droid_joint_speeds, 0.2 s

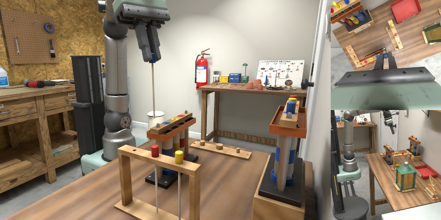R joints -80 3 -120 83 9 80 -19, 416 -248 320, 31 -12 -94, -34 -94 1, 12. Torso joints 347. Camera 691 -622 312, -53 81 -24, 84 54 -2

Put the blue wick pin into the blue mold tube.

[-0.24, 0.63, -0.50, 0.45, 0.57, -0.02, -0.23, 1.00, 0.003]
